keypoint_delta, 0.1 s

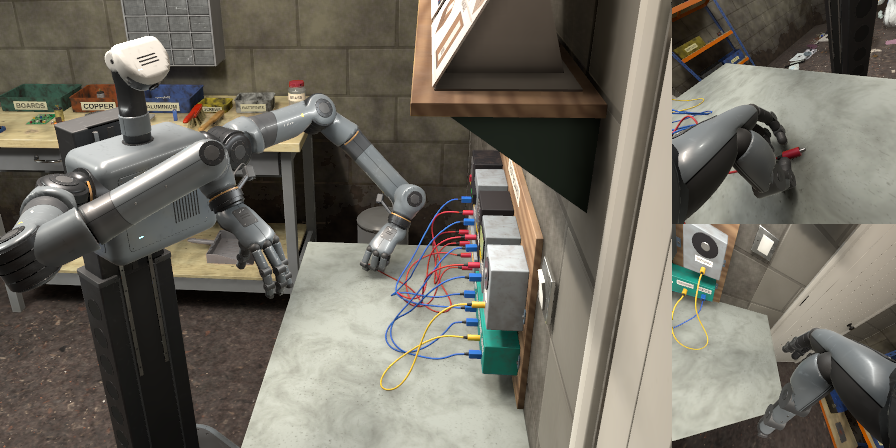R -156 660 1124, 0 100 0, 73 0 -68, 96, tips 17 -13 122, 29 106 123, 6 107 125, -18 107 121. L 80 991 1702, -16 98 14, 55 -3 84, 9, tips 17 -29 108, 26 -64 109, 6 -44 75, -13 -40 67. Base. Camera 1002, -1 45 89, 100 3 0

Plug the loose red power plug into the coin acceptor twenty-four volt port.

R500500500 L500505500500500500500500500t500500500i500500500m500500500r500500500
